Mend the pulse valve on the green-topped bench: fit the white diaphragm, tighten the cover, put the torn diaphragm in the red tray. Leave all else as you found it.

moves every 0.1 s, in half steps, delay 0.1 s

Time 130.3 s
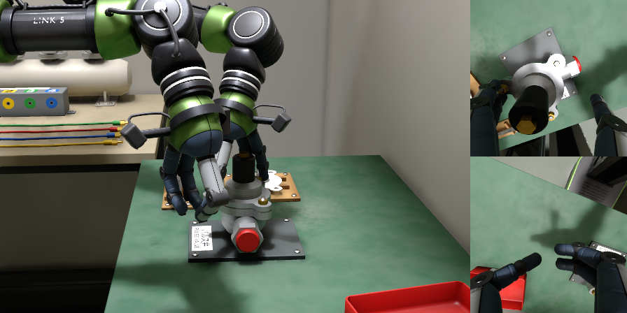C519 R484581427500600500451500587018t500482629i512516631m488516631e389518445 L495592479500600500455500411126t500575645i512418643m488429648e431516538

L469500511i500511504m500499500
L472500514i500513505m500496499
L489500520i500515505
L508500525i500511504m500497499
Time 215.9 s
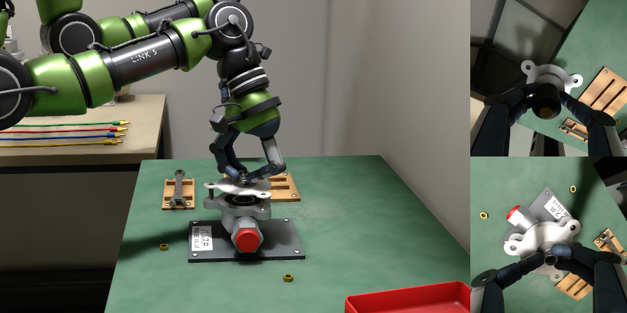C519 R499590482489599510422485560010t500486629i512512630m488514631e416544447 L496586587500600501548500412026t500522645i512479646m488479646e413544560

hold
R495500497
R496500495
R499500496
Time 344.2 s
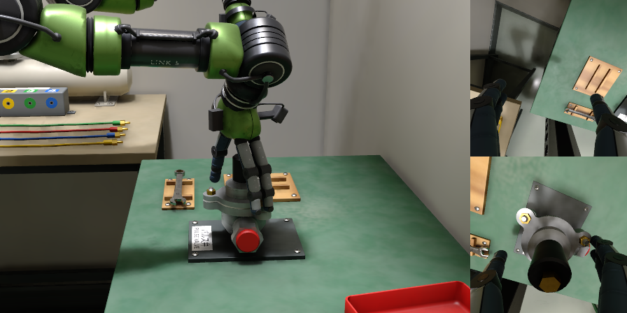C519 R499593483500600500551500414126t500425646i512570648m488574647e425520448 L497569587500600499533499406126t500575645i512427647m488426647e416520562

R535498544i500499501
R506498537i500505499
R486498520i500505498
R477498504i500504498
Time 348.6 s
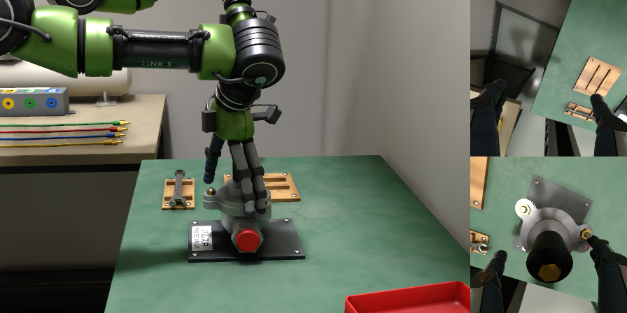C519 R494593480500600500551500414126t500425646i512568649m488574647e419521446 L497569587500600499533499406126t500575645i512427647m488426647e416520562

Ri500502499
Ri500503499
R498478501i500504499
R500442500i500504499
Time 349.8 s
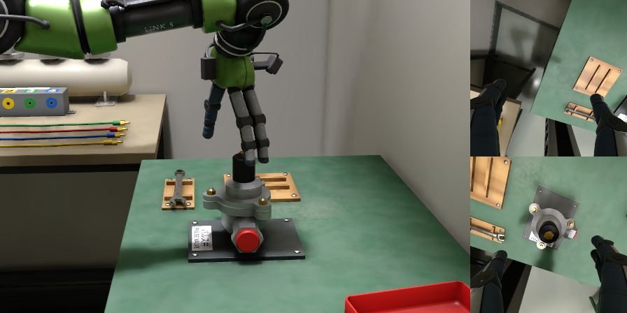C519 R494573480500600500551500414126t500425646i512574647m488574647e418521446 L497569587500600499533499406126t500575645i512427647m488426647e416520562

hold
hold
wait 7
R494500511503494492500t500504500i500496500m500496500
R490500522507486486500t500512500i500488500m500488500
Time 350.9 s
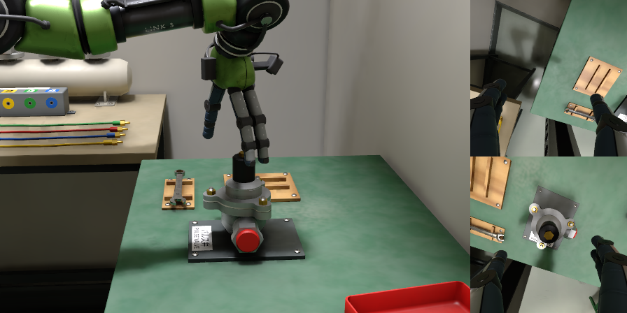C519 R494573480501600501552500414126t500426646i512573647m488573647e418521446 L497569587500600499533499406126t500575645i512427647m488426647e416520561

R486502539505478488500m500488500
R484500548503472492500t500511499i500490499m500489499
R482502555504468489500t500510499i500490499m500489499
R482502558507466486500t500511500i500489500m500489500
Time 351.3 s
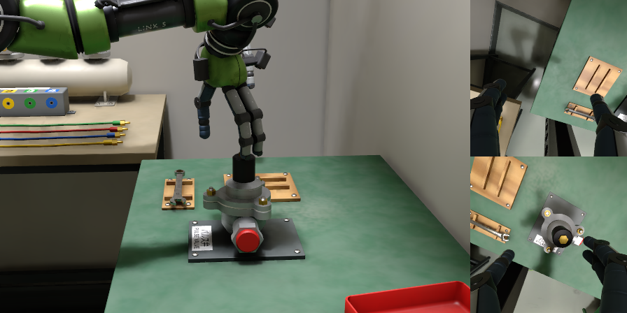C519 R491574488508600504564498423101t500440645i512559647m488558646e416521446 L497569587500600499533499406126t500575645i512427647m488426647e416520561

R480502560505464488500t500512500i500488500m500488500
R480502560503466492500t500513500i500488500m500487500
R480502560505466490500t500512500i500488500m500488500
R482502558507466486500t500512500i500488500m500488500
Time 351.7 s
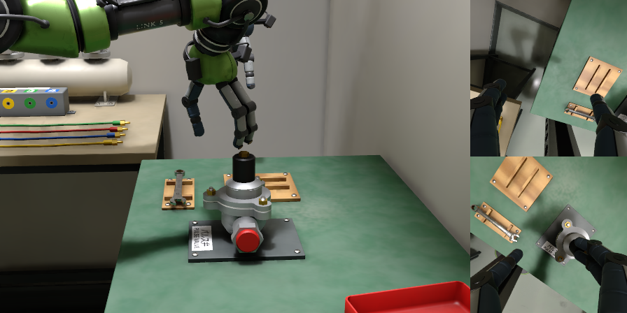C519 R488574498513599509578495438073t500454645i512545647m488544646e416521447 L497569587500600499533499406126t500575645i512427647m488426647e416520562

R482502558505466488500t500512500i500488500m500488500
R480504557502466493500t500512500i500488500m500488500
R479506558499466496500t500512500i500488500m500488500
R476510555499466498500t500512500i500488500m500488500
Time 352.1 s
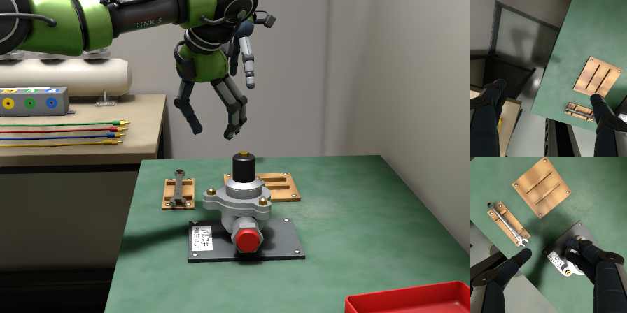C519 R485575508516598513589492454045t500468646i512531647m488530647e418521448 L497569587500600499533499406126t500575645i512427647m488426647e416520562

R475514554499468498500t500505500i500496500m500496500
R472520551499472498500t500505499i500496499m500496499
R470524548499474498500t500503500i500497500m500497500
R467528544499476498500t500503499i500497499m500498499
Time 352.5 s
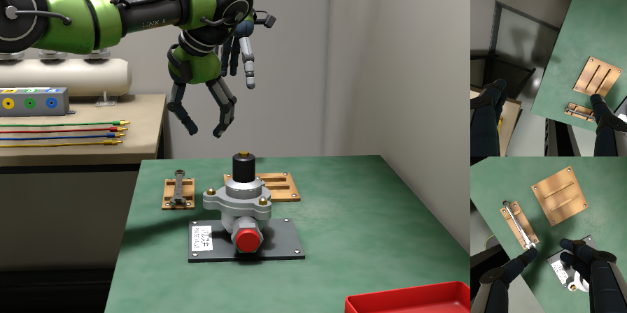C519 R481578517515598515595490471031t500476645i512525646m488524646e421521451 L497569587500600499533499406126t500575645i512427647m488426647e416520562

R469530543494476505500t500508498i500494499m500494499
R467530542489476509500t500501500i500499500m500500501
R469530543490476506500t500505499i500496500m500497500
R467532542493474504500t500498501i500499501m500499501
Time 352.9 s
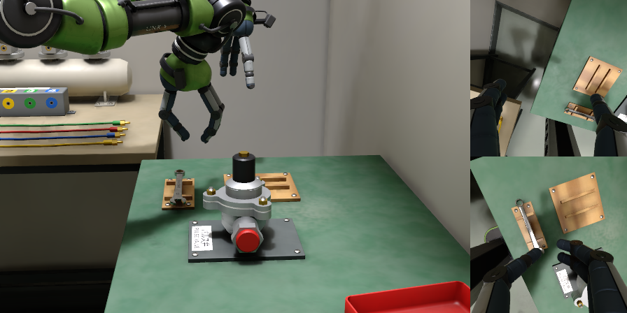C519 R475584525510599512599492485024t500480644i512521646m488521646e425520457 L497569587500600499533499406126t500575645i512427647m488426647e416520561

R467532542497474500500t500503499i500497499m500497499
R467532542498476501500t500498501i500501500m500501500
R470536539491478505500i500500501m500500501
R475542535484480512500i500501501m500501501
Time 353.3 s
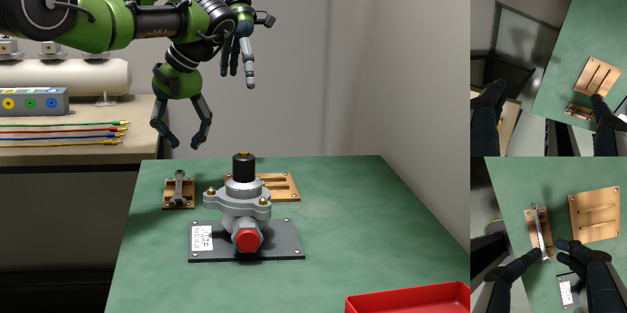C519 R470590532507599510600493500023t500480645i512520646m488520646e427518463 L497569587500600499533499406126t500575645i512427647m488426647e416520561

R483548526482486513500
R489552515485492510500
R494548505
R496540498
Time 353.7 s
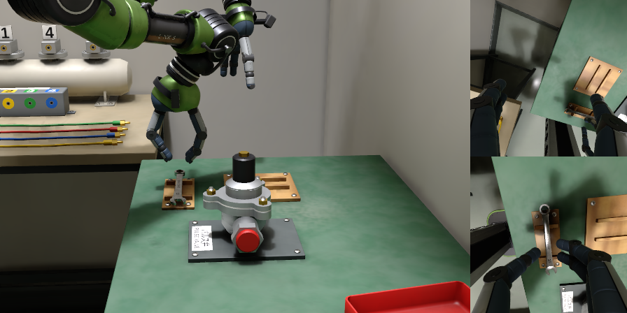C519 R468598536501600501600499507024t500479645i512520647m488520647e434514472 L497569587500600499533499406126t500575645i512427647m488426647e416520561

R496524495498500501500
hold
hold
R499500498
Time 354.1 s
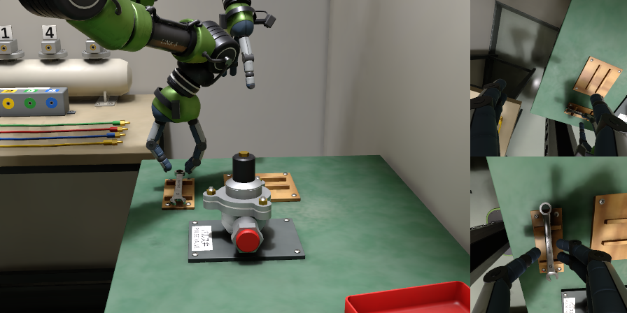C519 R467602535500600500600500507024t500479645i512520647m488520647e435513474 L497569587500600499533499405126t500575645i512427647m488426647e416520561

hold
hold
R498514501
R497530503
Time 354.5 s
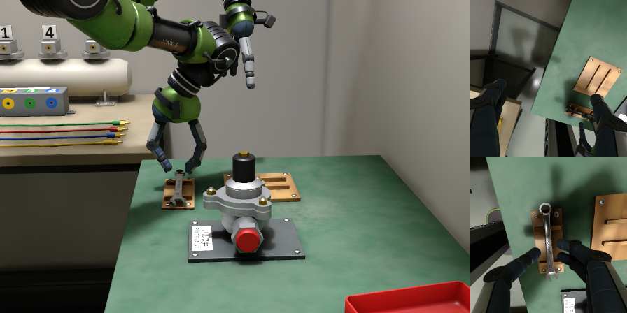C519 R467602536500600500600500507024t500479645i512520647m488520647e435513474 L497569587500600499533499406126t500575645i512427647m488426647e416520561

R497538503
R498534501
R497526500
R499518498
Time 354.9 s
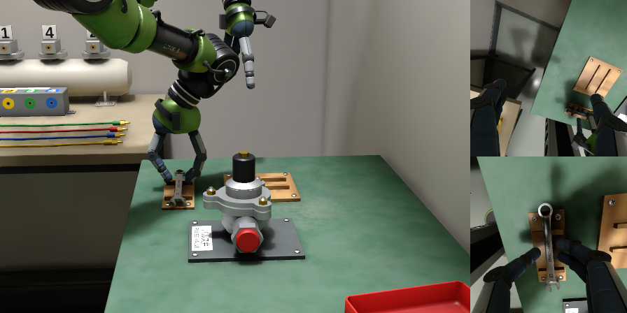C519 R467608536500600500600500507024t500479645i512520647m488520647e438511478 L497569587500600499533499406126t500575645i512427647m488426647e416520561

R499512498
R497510497
hold
hold
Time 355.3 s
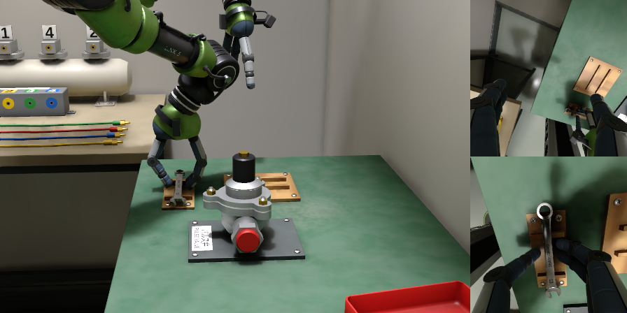C519 R467611536500600500600500507024t500479645i512520647m488520647e439510479 L497569587500600499533499406126t500575645i512427647m488426647e416520561

hold
Rt500504500i500495500m500495500
Rm500494500
Rt500504500i500495500
Rt500504500i500495500m500494500
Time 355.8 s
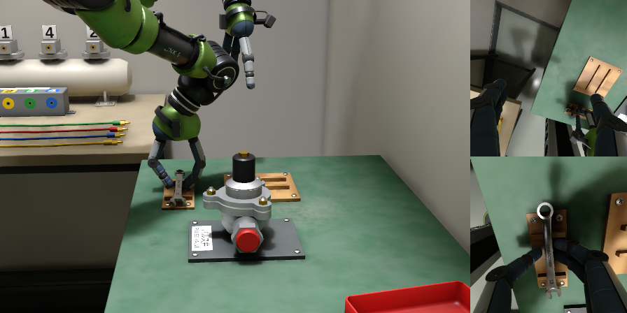C519 R467611536500600500600500507016t500483645i512516647m488516647e439510479 L497569587500600499533499406126t500575645i512427647m488426647e416520561

Rt500504500i500495500m500494500
Rt500504500i500495500
Rt500501500i500499499m500498499
Rt500510496i500493497m500492496
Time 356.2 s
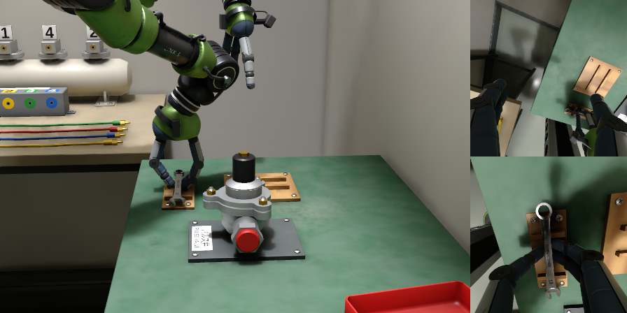C519 R467611536500600500600500507011t500485646i512512647m488512647e439510479 L497569587500600499533499406126t500575645i512427647m488426647e416520561

R499500498t500519491i500486494m500485493
Rt500522488i500483492m500483492
Rm500483492
Ri500482492m500482492
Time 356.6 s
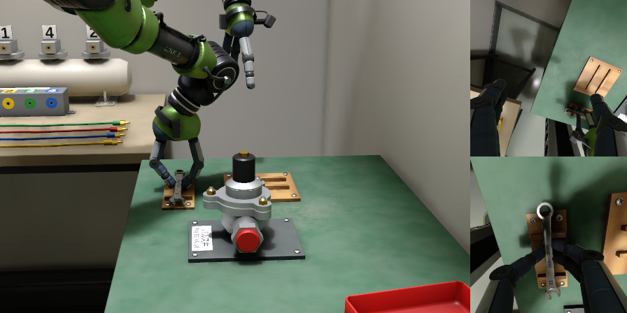C519 R467611536500600500600500507007t500488644i512512646m488512646e439510479 L497569587500600499533499406126t500575645i512427647m488426647e416520561

Rt500521489i500481491m500480491
Rt500522488i500480490m500479490
Ri500479490
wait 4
R497498497
hold
hold
hold
R499494498
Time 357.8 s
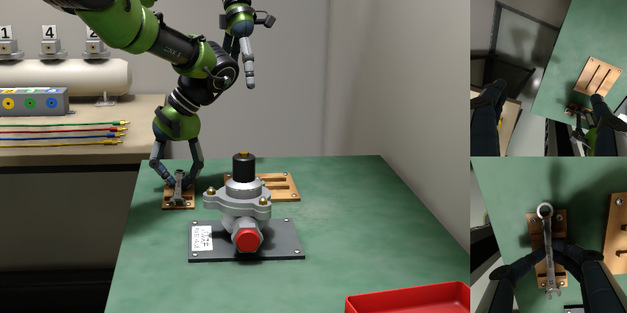C519 R467611536500600500600500507007t500488644i512512646m488512646e439510479 L497569587500600499533499406126t500575645i512427647m488426647e416520561

R499490498
R497484497
R497478497
R497466497m500478489
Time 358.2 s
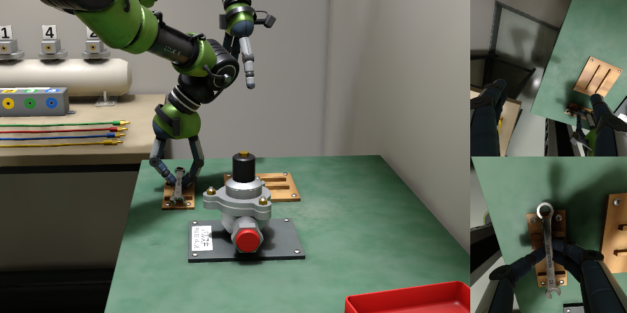C519 R467609536500600500600500507007t500488644i512512646m488512646e438511478 L497569587500600499533499406126t500575645i512427647m488426647e416520561

R499458498
R499464498
R497480497
hold
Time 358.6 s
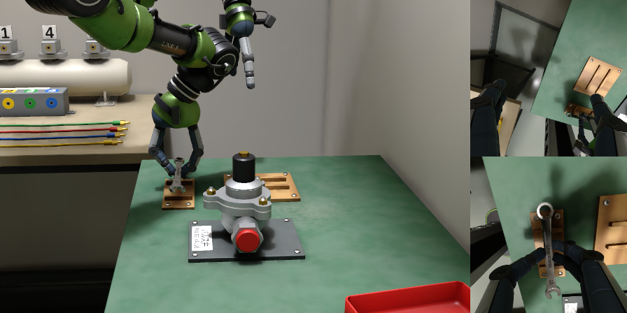C519 R467603536500600500600500507007t500488644i512512646m488512646e435513475 L497569587500600499533499406126t500575645i512427647m488426647e416520561

hold
hold
R499474498
R504448499499502498500
R536430498497510500500
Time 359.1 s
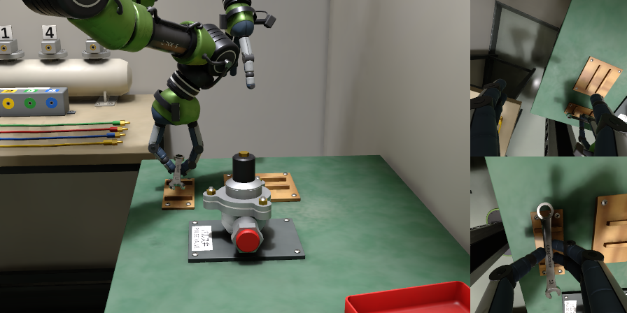C519 R467601536500600500600500507007t500488644i512512646m488512646e434514474 L497569587500600499533499406126t500575645i512427647m488426647e416520561

R572430501497520500500
R608442502498530501500
R627458503500536500500
R636468501500538500500
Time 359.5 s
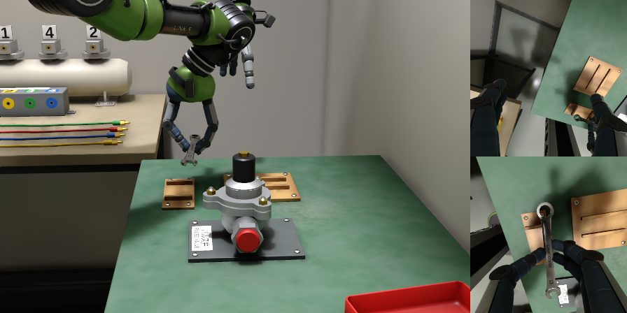C519 R480590537500600499600500495007t500488644i512512646m488512646e443510476 L497569587500600499533499406126t500575645i512427647m488426647e416520562

R638472497499540498500
R633476477499542498500
R628484458500544497500
R623490438506546492500
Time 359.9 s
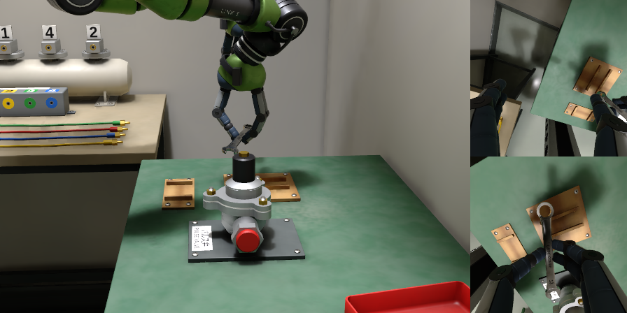C519 R503586536499600498596500471007t500488644i512512646m488512646e458501480 L497569587500600499533499406126t500575645i512427647m488426647e416520561

R619494426511546488500
R610498413514548483500
R602498404514550483500
R586498391506554492500
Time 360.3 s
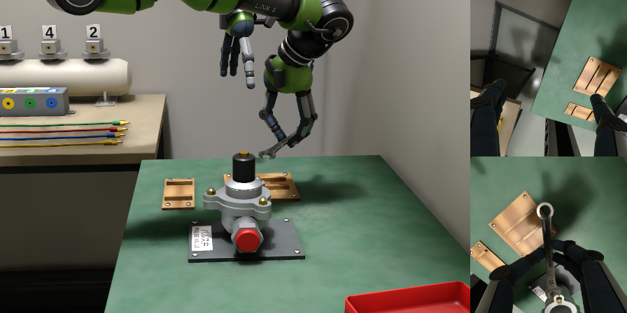C519 R524586524506600504584497446007t500488644i512512646m488512646e464501472 L497569587500600499533499405126t500575645i512427647m488426647e416520561

R572496382500556506500t500522489i500478489
R554500373493558517500
R539504368493560519500
R514510366495566515500
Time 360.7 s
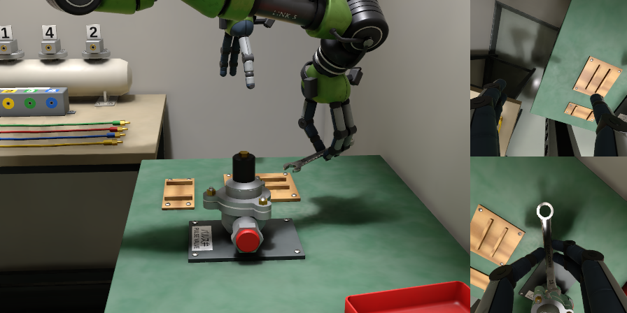C519 R537586504504600502562499421007t500488644i512512646m488512646e469500462 L497569587500600499533499406126t500575645i512427647m488426647e416520561

R486516369497566508500
R472522395498554501500
R471524427500536500500
R480522462500518500500
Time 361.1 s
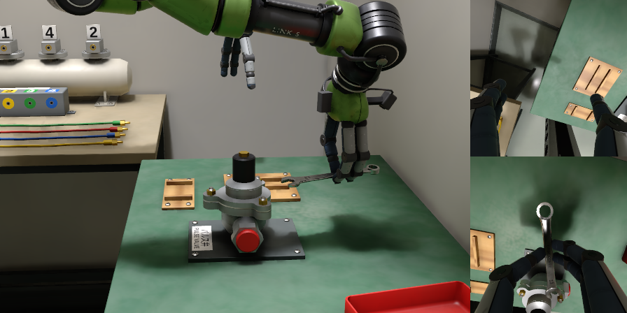C519 R536589484499600500530500405007t500488644i512512646m488512646e459508452 L497569587500600499533499405126t500575645i512427647m488426647e416520561

R488520484
R495512494
hold
R499500498499500498500
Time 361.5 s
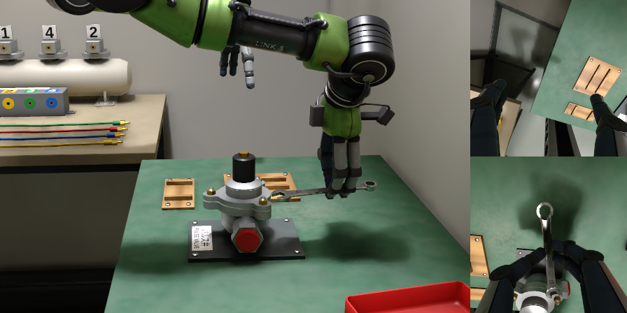C519 R534592480498600500525500403007t500488644i512512646m488512646e458508451 L497569587500600499533499406126t500575645i512427647m488426647e416520561

Rt500521490i500479490m500477489
hold
hold
R496498498
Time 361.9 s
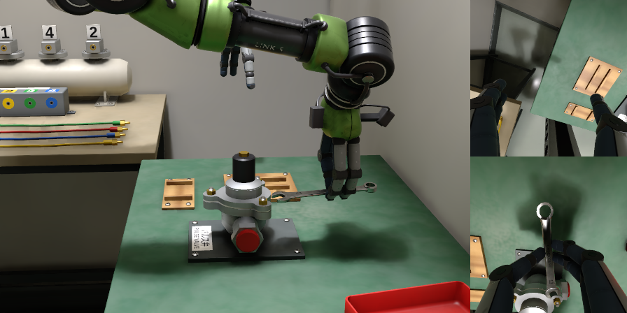C519 R534592480499600499525500403007t500487644i512511646m488511646e458509451 L497568587500600499533499405126t500575645i512427647m488426647e416520561

R493498498
R489498496t500521490i500480490m500479489
R488498495501502502500
R488498495
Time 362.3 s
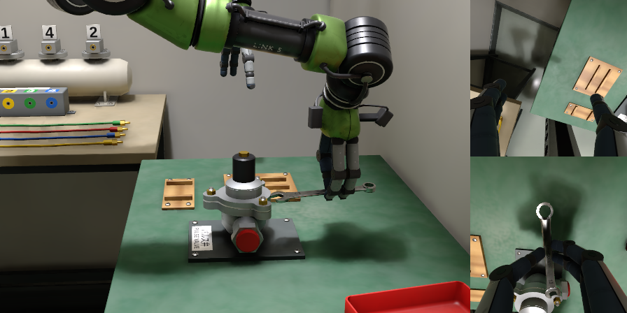C519 R534592480499600499525500403007t500487644i512511646m488511646e457510451 L497569587500600499533499406126t500575645i512427647m488426647e416520561

R488498495
R488498495
R488498495
R490498495
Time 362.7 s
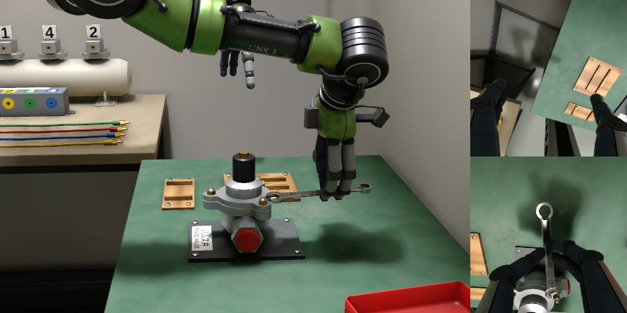C519 R532592479498600500524500403007t500487644i512511646m488511646e455511451 L497569587500600499533499406126t500575645i512427647m488426647e416520561

R492498497
R493498498
R493498498
hold
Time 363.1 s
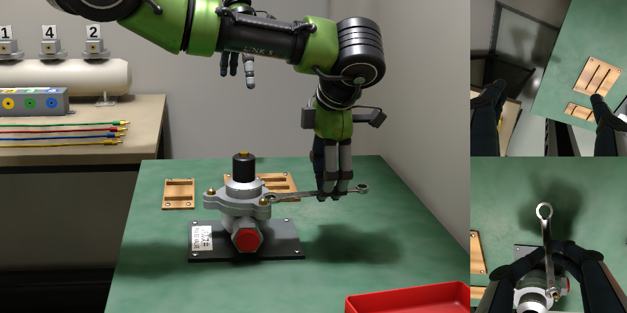C519 R531592479498600500524500403007t500487644i512511646m488511646e454511450 L497569587500600499533499406126t500575645i512427647m488426647e416520561

hold
R495500497
R495500494
hold
R493498495
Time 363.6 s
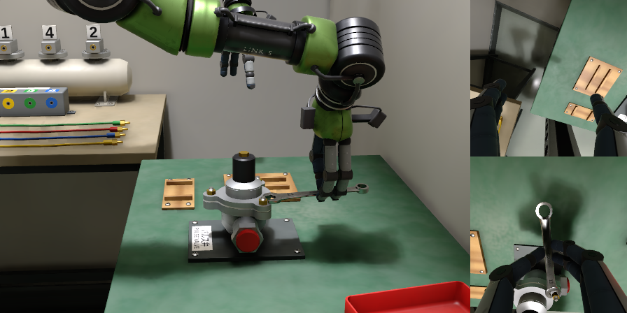C519 R531592478498600500524500403007t500487644i512511646m488511646e454511450 L497569587500600499533499406126t500575645i512427647m488426647e416520561

R490498498
hold
R486500496
R485500495
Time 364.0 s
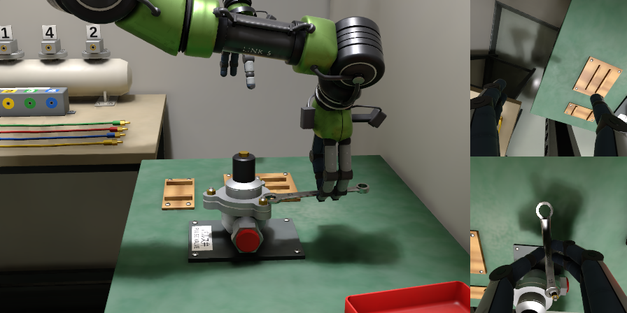C519 R531592478499600500524500403007t500487644i512511646m488511646e453512450 L497569587500600499533499406126t500575645i512427647m488426647e416520561

R481502493
R497498500500500500500
hold
hold
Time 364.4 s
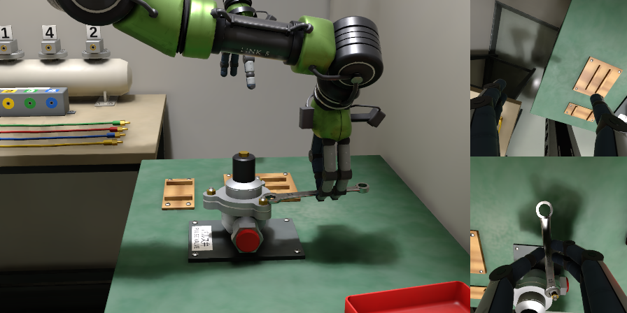C519 R531592478499600500524500403007t500487644i512511646m488511646e453512450 L497569587500600499533499406126t500575645i512427647m488426647e416520561

hold
hold
hold
R498502504500500503500t500521490i500481491m500480490
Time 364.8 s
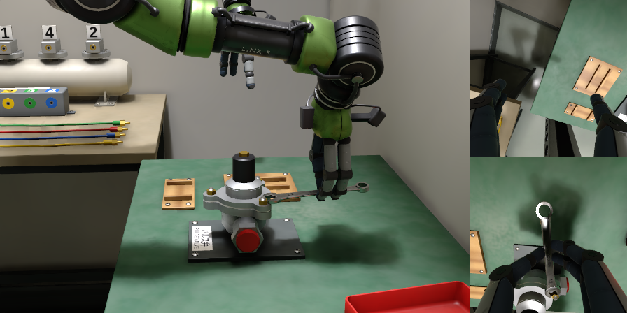C519 R531592478499600500524500403007t500487644i512511646m488511646e453512450 L497569587500600499533499405126t500575645i512427647m488426647e416520561

R501502507498500504500
R509500511
R515498511
R512498508
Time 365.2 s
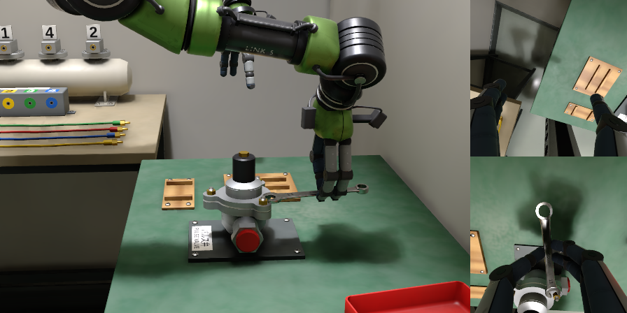C519 R531592479497600499524500403007t500487644i512511646m488511646e456510451 L497569587500600499533499405126t500575645i512427647m488426647e416520561

hold
R500498500
hold
hold
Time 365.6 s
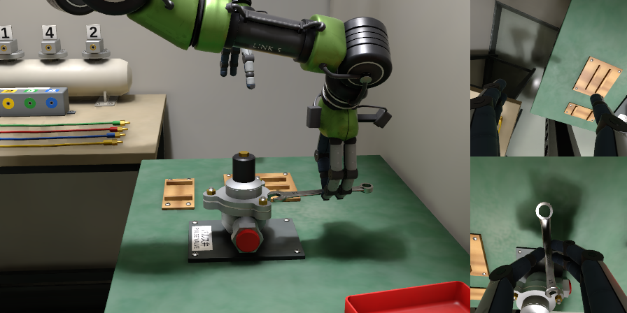C519 R533592480497600499524500403007t500487644i512511646m488511646e457509451 L497569587500600499533499405126t500575645i512427647m488426647e416520561

R500498494499502498500
R501496489500504497500
R498496486500506497500
R495498485502506499500
R492500488
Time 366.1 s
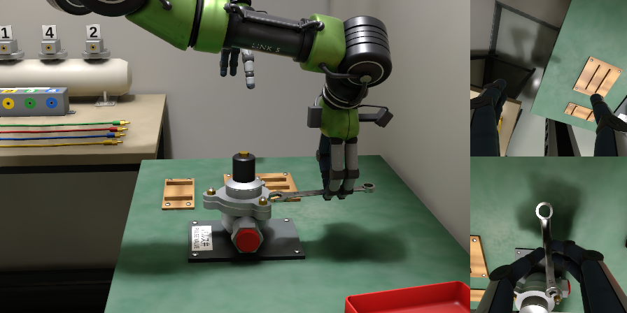C519 R533592479498600499522500402007t500487644i512511646m488511646e456510451 L497569587500600499533499406126t500575645i512427647m488426647e416520561

R492498491500502500500
hold
hold
hold
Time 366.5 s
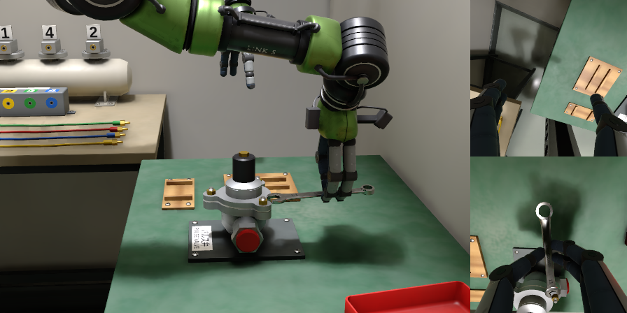C519 R532592477498600499521500402007t500487644i512511646m488511646e455511450 L497569587500600499533499406126t500575645i512427647m488426647e416520561

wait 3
R493498501
R491500502
R490500501
R492498499
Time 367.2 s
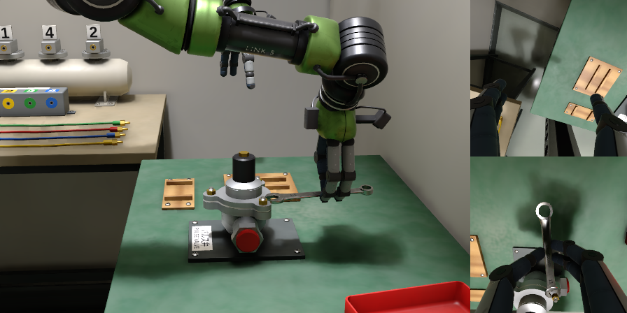C519 R532592478498600499521500402007t500487644i512511646m488511646e454511450 L497569587500600499533499406126t500575645i512427647m488426647e416520561

R493498498
R493498498
hold
hold
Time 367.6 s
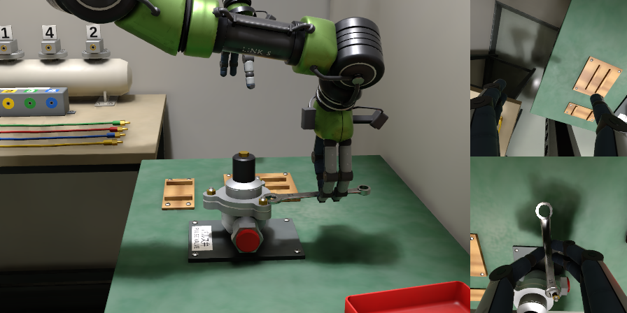C519 R531592478498600499521500402007t500487644i512511646m488511646e453511450 L497569587500600499533499406126t500575645i512427647m488426647e416520561

R495498497
hold
R495498494
hold
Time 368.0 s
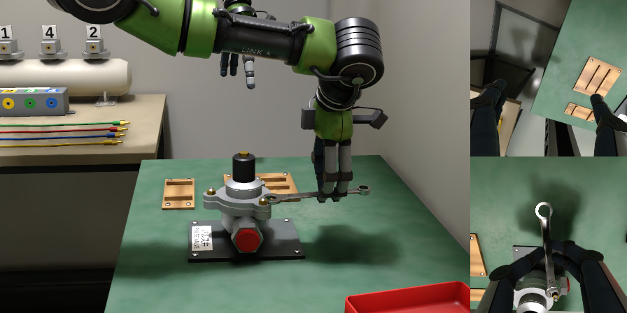C519 R531592477498600499521500402007t500487644i512511646m488511646e453512450 L497569587500600499533499406126t500575645i512427647m488426647e416520561

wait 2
R493500498
R492500499
R489498499
R487498498
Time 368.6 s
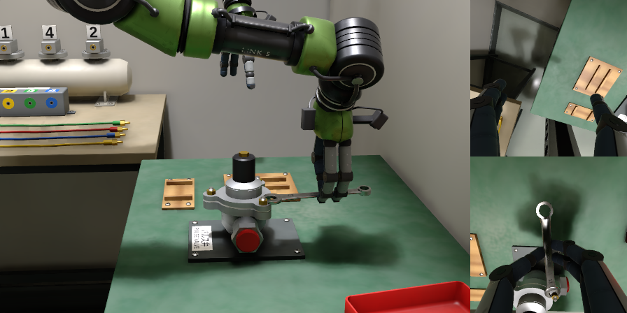C519 R531592477499600499521500402007t500487644i512511646m488511646e453512450 L497569587500600499533499406126t500575645i512427647m488426647e416520561

R485500495
R483500493
R481502493
R497498500
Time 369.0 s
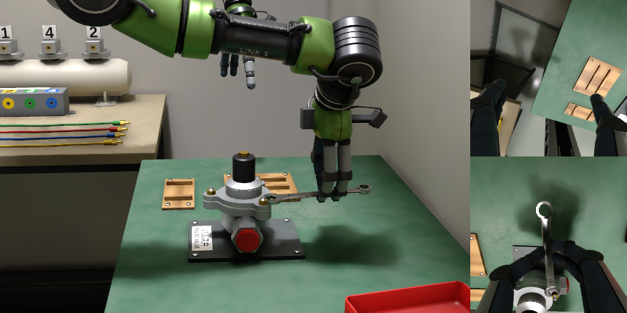C519 R531592477499600500521500402007t500487644i512511646m488511646e451512450 L497569587500600499533499406126t500575645i512427647m488426647e416520561

R497500500
hold
hold
R497500500500500500500
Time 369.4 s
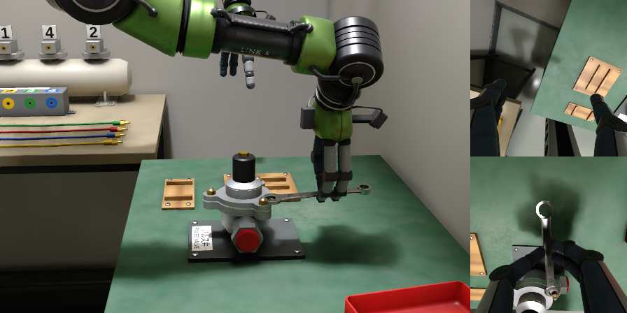C519 R531592477498600499521500402007t500487644i512511646m488511646e453512450 L497569587500600499533499405126t500575645i512427647m488426647e416520561

hold
hold
hold
R496498501
hold
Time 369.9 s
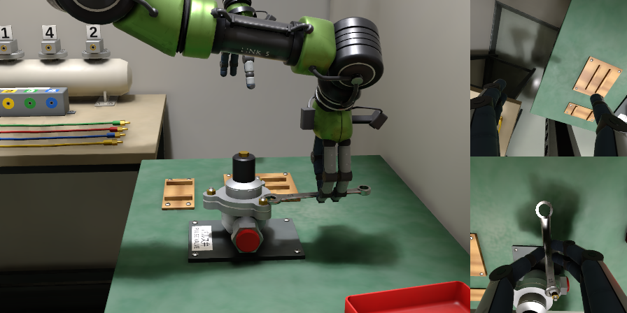C519 R531592477498600499521500402007t500487644i512511646m488511646e453512450 L497569587500600499533499405126t500575645i512427647m488426647e416520561

R497498503
hold
R496498501
hold
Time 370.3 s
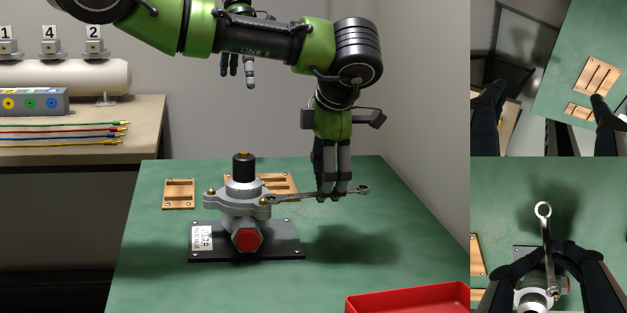C519 R531592478498600499521500402007t500487644i512511646m488511646e453512450 L497569587500600499533499406126t500575645i512427647m488426647e416520561

hold
R497498497
hold
R499498496
R500498494
R499498493
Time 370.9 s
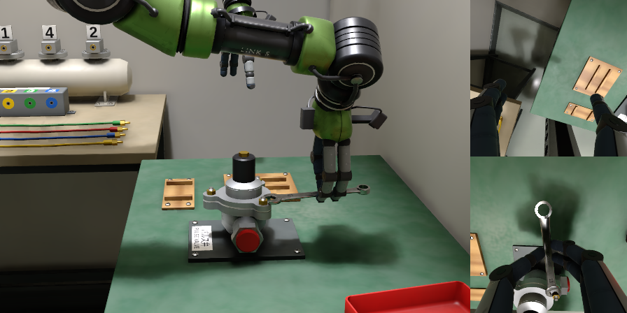C519 R531592478498600499521500402007t500487644i512511646m488511646e453512450 L497569587500600499533499406126t500575645i512427647m488426647e416520561

R499498493
hold
R499498496
hold
